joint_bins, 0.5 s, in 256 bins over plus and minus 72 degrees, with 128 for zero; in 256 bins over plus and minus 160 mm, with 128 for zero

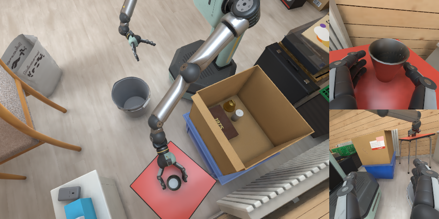R joints 58 46 -103 74 -16 71 130, 447 -112 487, -28 96 -7, 95 27 -13, 126, tips 0 -75 145, 23 74 147, 0 74 147, -23 74 147. L joints 59 8 65 26 44 28 68, 640 708 506, 7 94 -34, 100 -7 0, 87, tips 0 55 145, 23 -50 146, 0 -50 147, -23 -51 147. Torso joints 383. Camera 693 728 1465, -17 -37 -92, -90 43 -1

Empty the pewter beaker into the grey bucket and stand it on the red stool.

128 128 128 128 128 128 128 255 128 128 128 128 128 128 128 128 128 128 128 128 123 118 121 144 132 119 129 173 128 127 128 128 128 128 128 128 128 128 128 128 128
